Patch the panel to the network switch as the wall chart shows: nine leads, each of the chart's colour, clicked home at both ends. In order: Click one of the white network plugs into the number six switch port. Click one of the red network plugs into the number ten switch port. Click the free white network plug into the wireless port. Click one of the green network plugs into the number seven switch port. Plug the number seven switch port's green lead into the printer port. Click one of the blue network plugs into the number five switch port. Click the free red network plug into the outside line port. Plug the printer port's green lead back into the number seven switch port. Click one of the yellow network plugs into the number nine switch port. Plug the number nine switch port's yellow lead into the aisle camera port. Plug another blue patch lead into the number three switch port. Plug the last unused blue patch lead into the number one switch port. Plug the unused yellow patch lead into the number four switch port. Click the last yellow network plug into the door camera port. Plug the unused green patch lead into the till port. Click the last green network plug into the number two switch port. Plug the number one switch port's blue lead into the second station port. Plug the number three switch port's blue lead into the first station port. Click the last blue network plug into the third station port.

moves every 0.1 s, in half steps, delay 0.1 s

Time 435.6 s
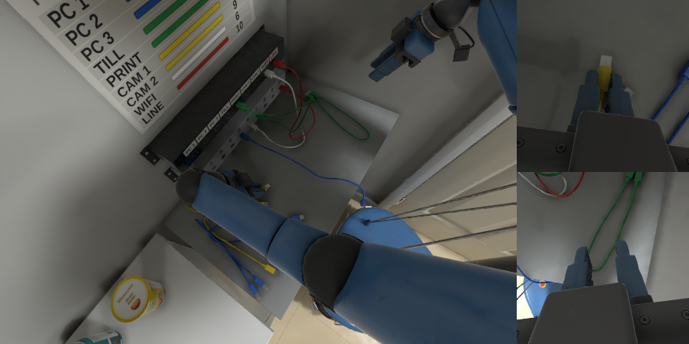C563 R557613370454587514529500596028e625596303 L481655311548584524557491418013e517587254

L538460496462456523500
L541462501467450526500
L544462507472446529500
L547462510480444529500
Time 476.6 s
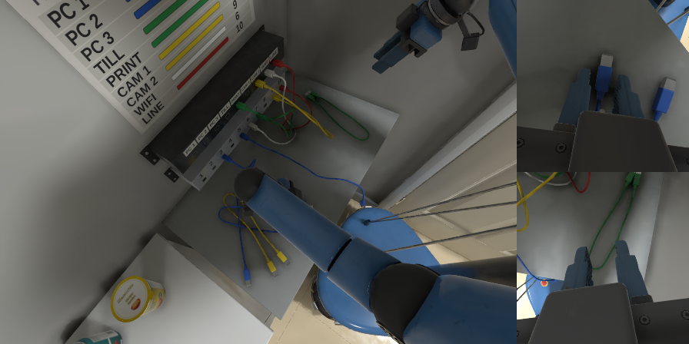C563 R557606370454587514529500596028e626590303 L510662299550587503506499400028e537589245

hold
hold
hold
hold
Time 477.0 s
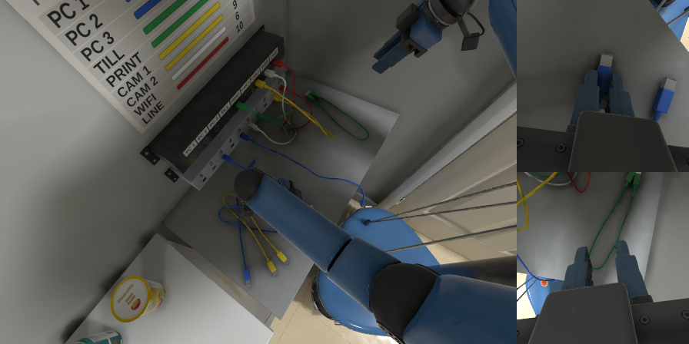C563 R557606370454587514529500596028e626590303 L510662299550587503506499400013e537589245

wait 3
L498484498498494502500
L491468498495484505500
L483462498490472508500
L476462495487460513500
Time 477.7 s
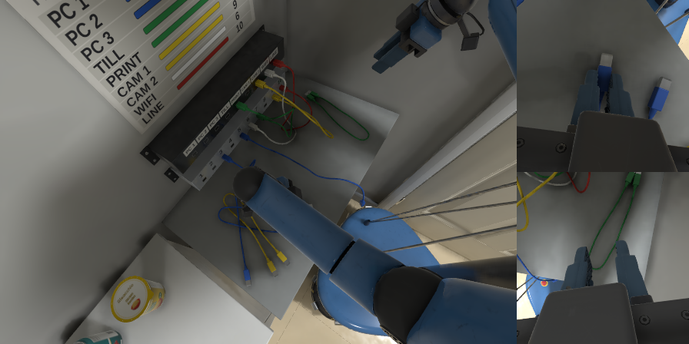C563 R557606370454587514529500596028e625590303 L509659299548588504512498401013e538589244

L470464492485450516500
L466466493485444516500
L462470496485440518500
L461472498487438517500
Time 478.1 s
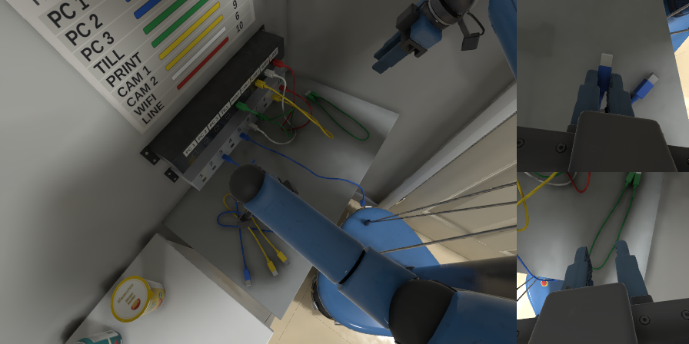C563 R557606370454587514529500596028e626590303 L503651297535593509547491412013e542590240

L460476496491438516500
L460478496495438515500
L459480499497436513500
L459480501499436513500
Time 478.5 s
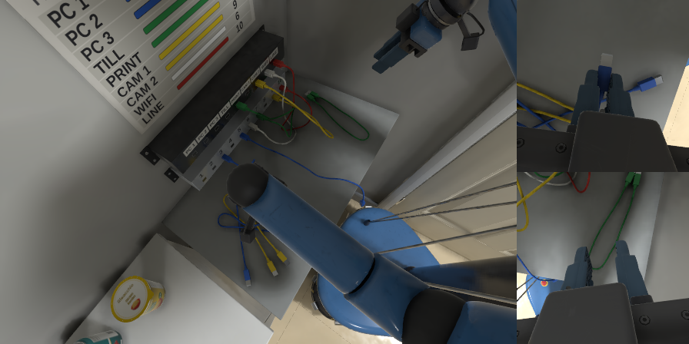C563 R557606370454587514529500596028e625590303 L494645297518597515583494444013e545591237

L457480501503438512500
L457480499505438513500
L457482501507436513500
L458484503508436510500
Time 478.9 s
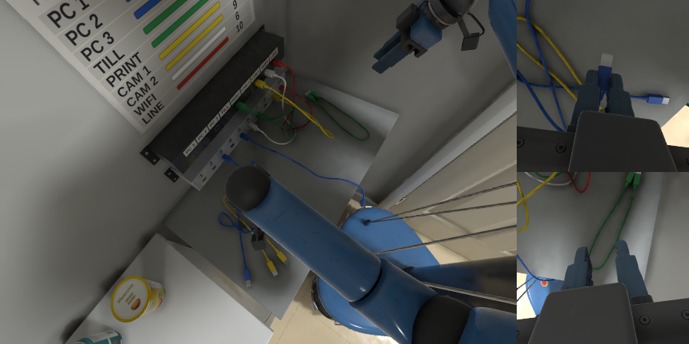C563 R557606370454587514529500596028e626590303 L484641297500598520599503490013e547591235

L456484504512436510500
L454484504516438509500
L455488508519440510500
L454492512521440510500
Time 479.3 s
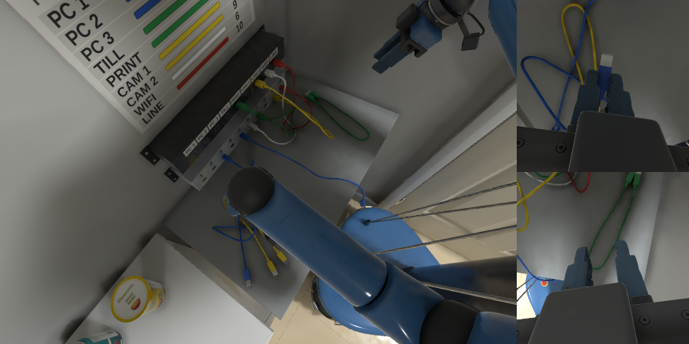C563 R557606370454587514529500596028e626590303 L473637298479594525590508543013e548592234

L451496521522440507500
L446502526524444507500
L444508533520460506500
L446510534513476503500
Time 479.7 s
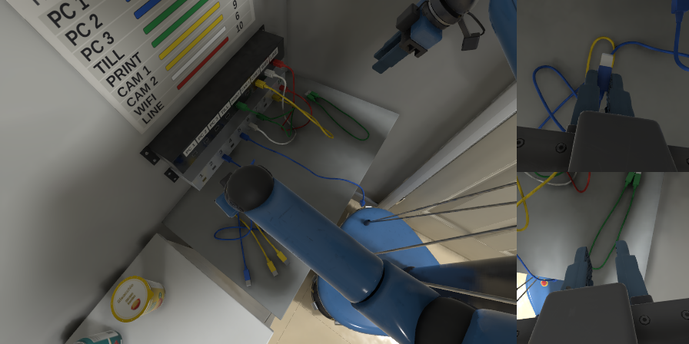C563 R557606370454587514529500596028e626590303 L464637302464589528566504575013e546591235

L455508530507488503500
L468506523
L484502512
L495500503
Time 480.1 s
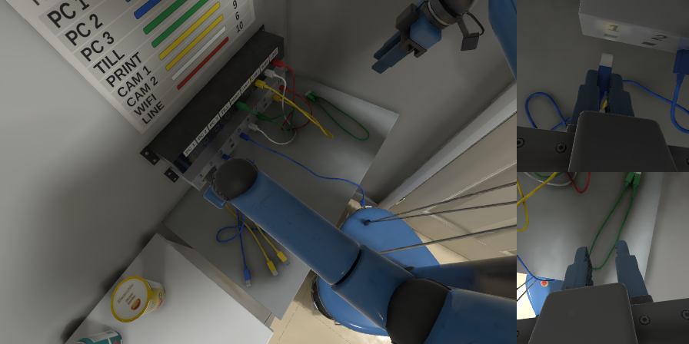C563 R557606370454587514529500596028e626590303 L453639309459586529557500582013e539590241

hold
hold
L495498503502500498500
L490498508
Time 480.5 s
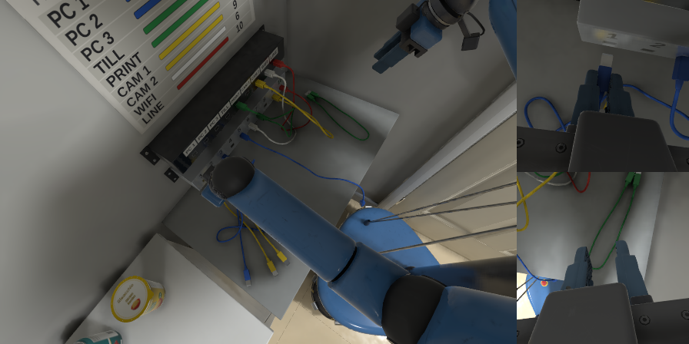C563 R557606370454587514529500596028e626590303 L453639309459586529557500582013e539590241

L488498509
L488498509
L488498509
L488498509
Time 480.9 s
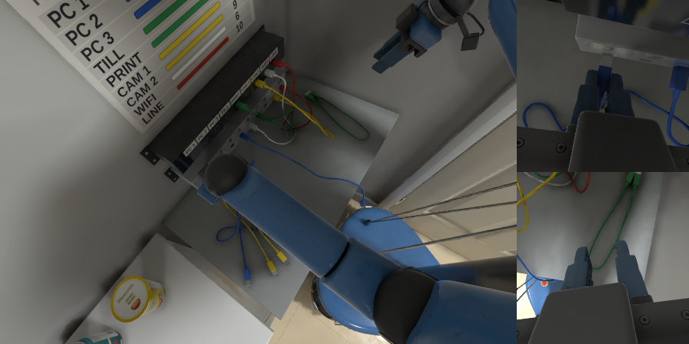C563 R557606370454587514529500596028e626590303 L450639310460587529557499582013e536589243

L489498506
hold
hold
L491498506
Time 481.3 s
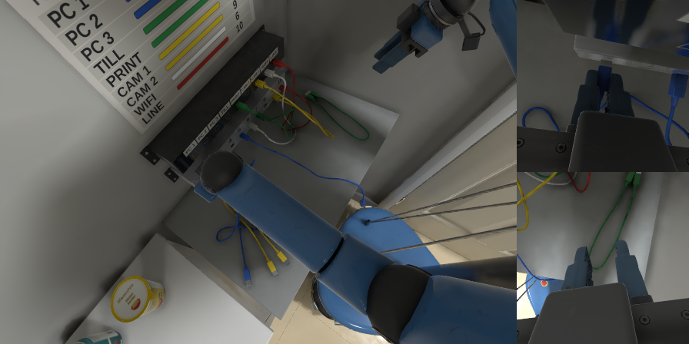C563 R557606370454587514529500596028e626590303 L449639311460587529557499582013e535588245

L486498509
L484500512
L482500512
hold
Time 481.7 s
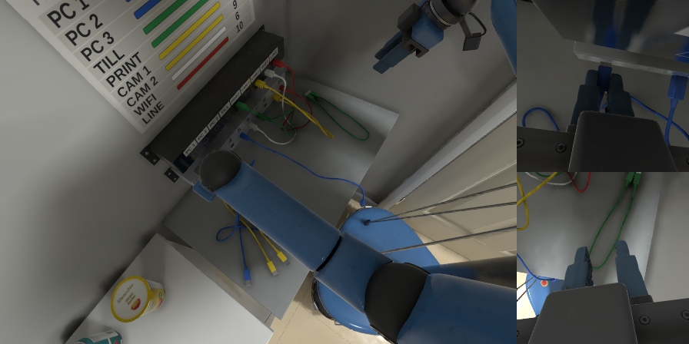C563 R558606370453587514529500596028e626590303 L448639312461587528557499582013e533588246

hold
hold
hold
L495500503
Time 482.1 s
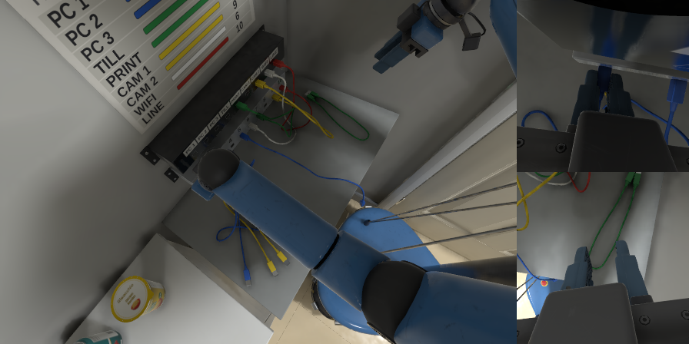C563 R558606370453587514529500596028e626590303 L448639312461587528557499582013e533588246

L500500500
L502498498
L503498497
hold
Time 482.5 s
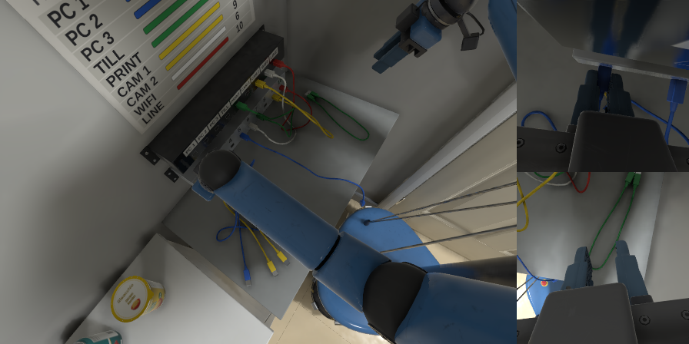C563 R557606370454588514529500596028e625590303 L448639312460587529557499582013e534588245

hold
L503498497500500500515
hold
hold
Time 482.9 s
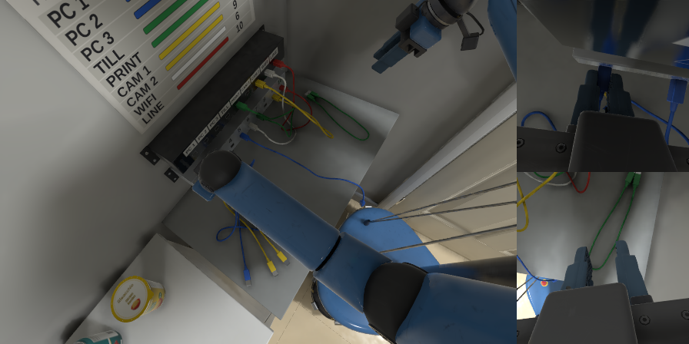C563 R557606370454588514529500596028e625590303 L448639312459587529557499582013e534588245

hold
hold
hold
L503494497
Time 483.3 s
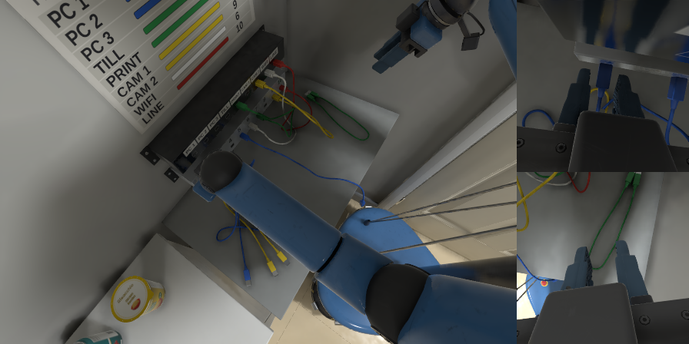C563 R557606370454587514529500596028e626590303 L448638312459587529557499582028e534588245

L509480494
L518466488500498498500
L527454482501494496500
L531460475504482489500
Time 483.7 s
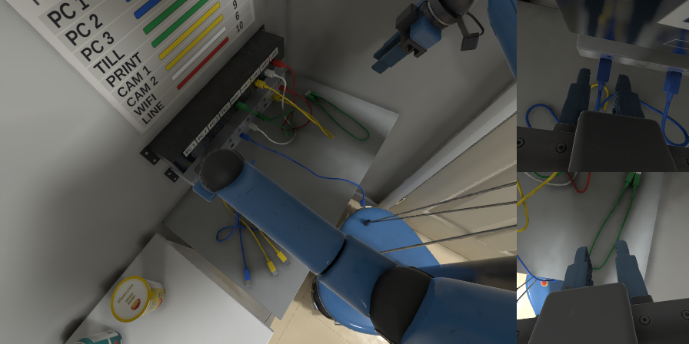C563 R557606370454588514529500596028e626590303 L451633310460587529556498583028e537589243

L532482470508462480500
L530502471508446472500
L529512473508442470500
L529516473506440472500
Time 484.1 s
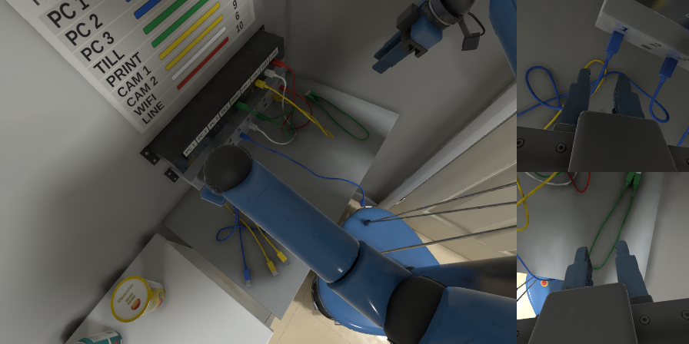C563 R557606370454587514529500596028e626590303 L457629304465591523532488594028e539590241

L529516473503440475500
L529516473501440475500
L529516473501438477500
L527518474500438480500
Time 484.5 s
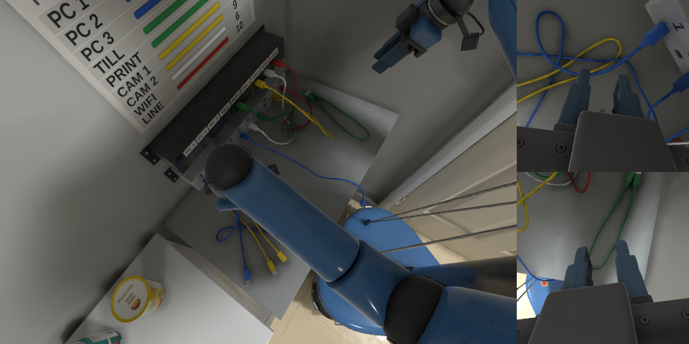C563 R557606370454587514529500596028e625590303 L464633299476596513485483597028e539590241

L527518474498438480500
L525518474496436482500
L525518474495436485500
L527518476493436485500
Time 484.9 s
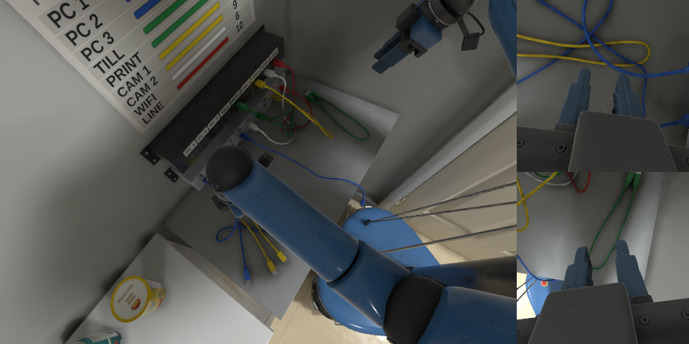C563 R557606370454587514529500596028e626590303 L470638292488599501434491575028e539590241

L527518474491436488500
L527518474488436490500
L527520474486436491500
L527518474486436493500
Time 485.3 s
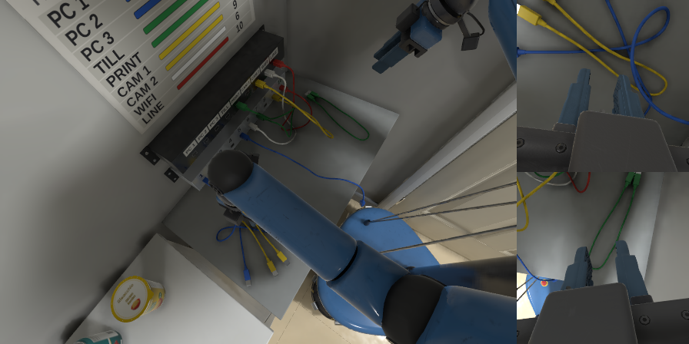C563 R557606370454587514529500596028e626590303 L476641287497600491409501541028e539590242

L527520474485436495500
L529520473483438496500
L528520471481438498500
L528522469480440500500
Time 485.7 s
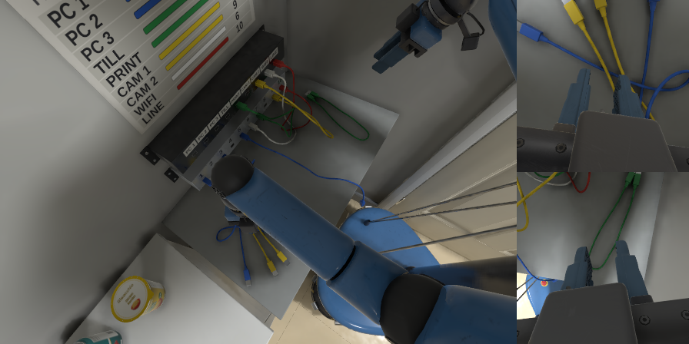C563 R557606370454587514529500596028e626590303 L482646281509598481401507493028e539590242

L528524469478442501500
L527526472480452500500
L522526477484466501500
L515518482490478502500
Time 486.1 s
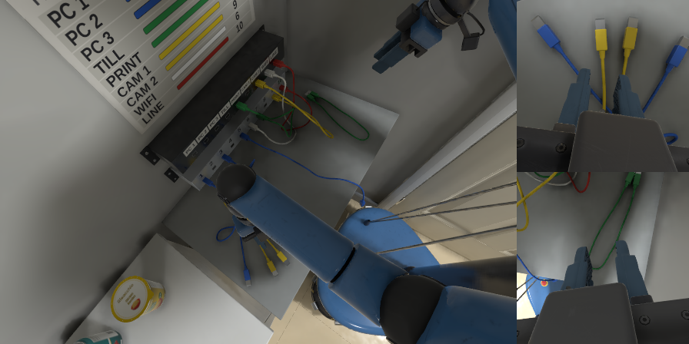C563 R557606370454587514529500596028e626590303 L488651275518594472412503452028e539590241

L507508492
hold
hold
hold
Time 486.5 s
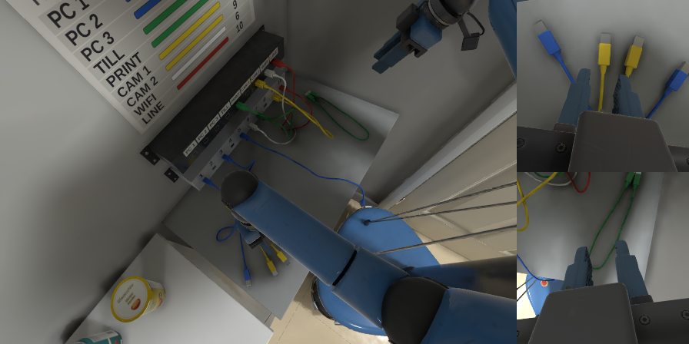C563 R557606370454587514529500596028e626590303 L490654273520593469418499443028e539590241

L507506492500498498500
L513516483497496497500
L514526479497494497500
L514530481498496498500
L510528488498498498500
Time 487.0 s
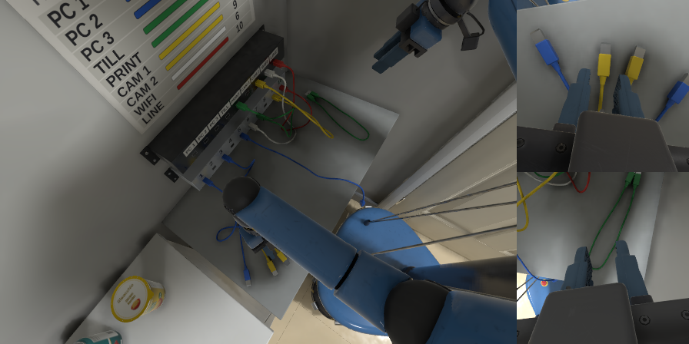C563 R557606370454587514529500596028e626590303 L492657270523592469419500441028e540590240

L507524492
hold
hold
L500500500500498500472
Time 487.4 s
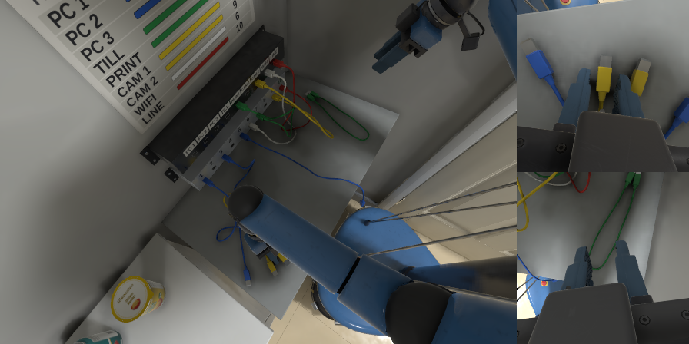C563 R557606370454587514529500596028e626590303 L493662268524591468420500440028e541590239

hold
hold
hold
hold
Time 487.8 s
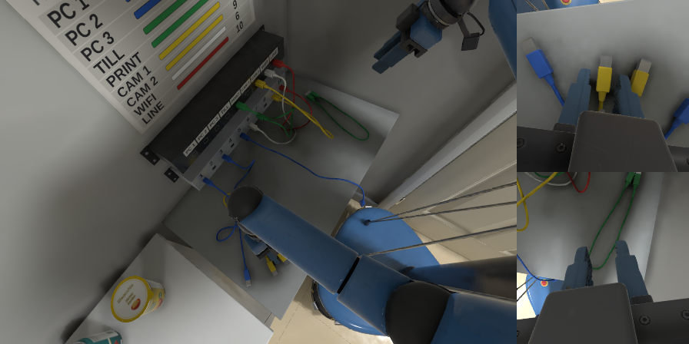C563 R557606370454587514529500596028e626590303 L493662268525591468420500440018e541590239

hold
hold
hold
L501486506504510499500
L503470512508520498500
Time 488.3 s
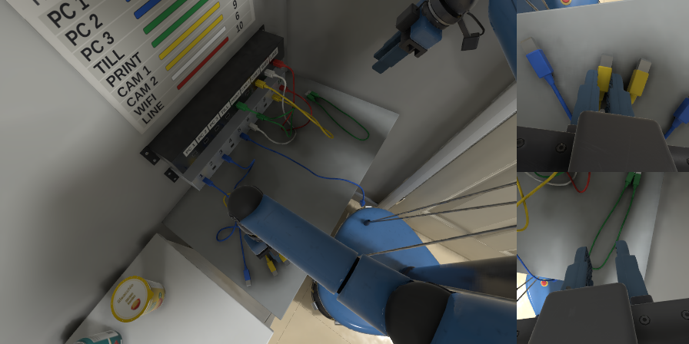C563 R557606370454587514529500596028e626590303 L493662268525591468420500440013e541590239

L506466519512532499500
L508468525516546499500
L506470529518558498500
L505472532518564498500
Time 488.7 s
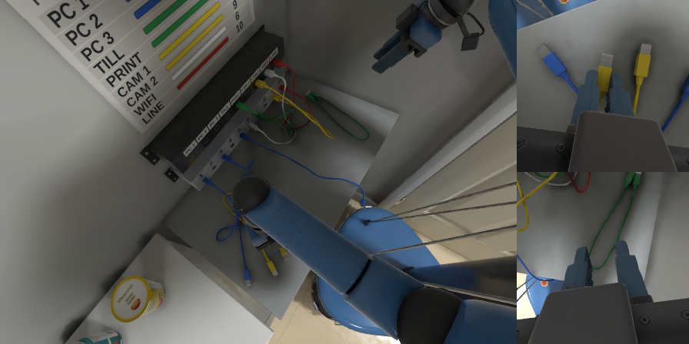C563 R557606370454587514529500596028e625590303 L494655272518594471408505461013e544591237

L505472534516566500500
L506474536516566500500
L506476538515566501500
L509474539513566503500
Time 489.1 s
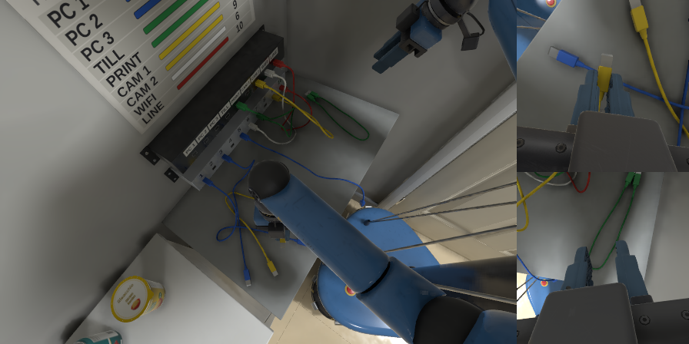C563 R557606370454587514529500596028e626590303 L495649279505597478401507511013e548592235

L509474541511568504500
L509476541510568506500
L509476543508568507500
L509476543506568507500
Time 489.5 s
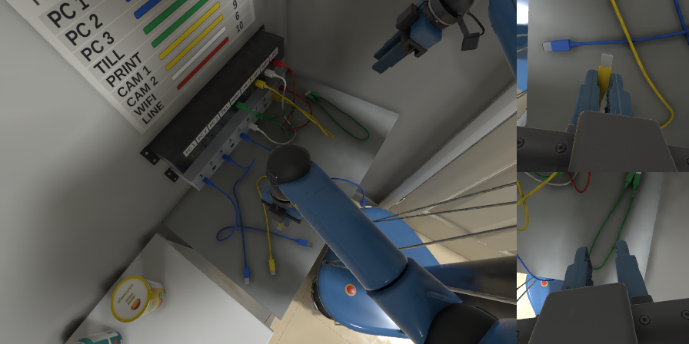C563 R557606370454587514529500596028e625590303 L497644288492599487419501559013e551592233

L508476545506566509500
L506476546505566511500
L502476547503568512500
L499476549503568512500
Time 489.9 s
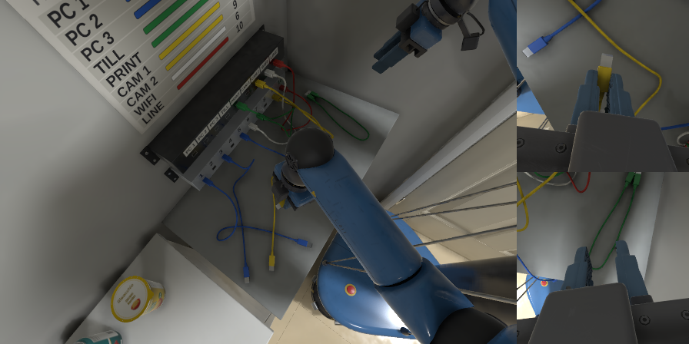C563 R557606370454587514529500596028e626590303 L499638298481598498459494591013e552592232

L491474553503568514500
L481476555501566516500
L464478559500564518500
L447480567498564521500
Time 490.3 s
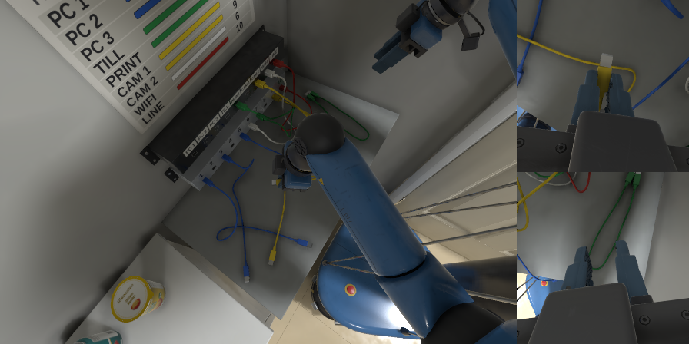C563 R557606370454587514529500596028e626590303 L497633309473596511510492599013e551592234

L430490575496562521500
L421504577496552519500
L426524565499532513500
L439536550499512506500
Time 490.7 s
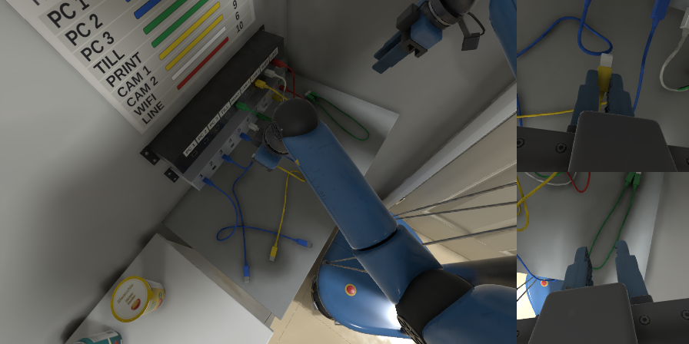C563 R557606370454587514529500596028e626590303 L482631325466592522553499585013e544590245

L456532534
L468522523
L484512510
hold
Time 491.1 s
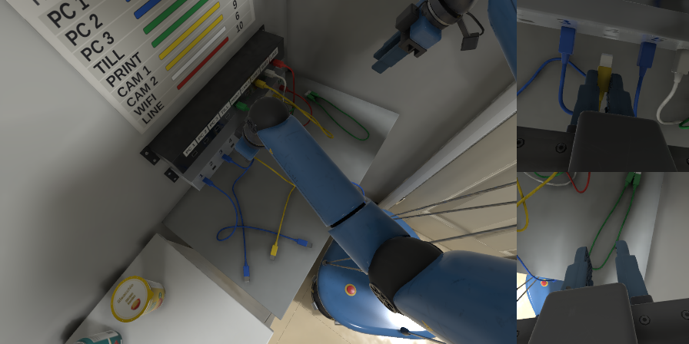C563 R557606370454587514529500596028e626590303 L472638334465591524558501581013e537587254

hold
hold
L495500505502500500500
L488500511502498500500
